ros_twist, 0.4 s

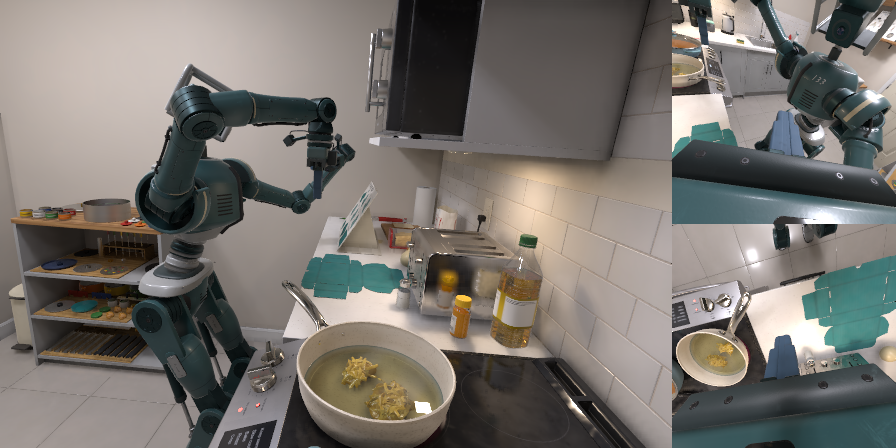R 430 -188 326, 1 -1 -100, 0 100 -1, 0. L 362 224 362, -53 -81 -25, -84 53 6, 0. Base. Camera 537 -1083 470, -6 97 -24, 100 7 6

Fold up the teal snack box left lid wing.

right_twist: {linear: {x: 0.000, y: 0.000, z: 0.000}, angular: {x: 0.00, y: 0.00, z: 0.00}}
right_gripper: {position: 0.000}
left_twist: {linear: {x: 0.042, y: -0.011, z: -0.118}, angular: {x: 0.24, y: -0.69, z: -0.04}}
left_gripper: {position: 0.000}
cmd_vel: {linear: {x: 0.000, y: 0.000}, angular: {z: 0.000}}
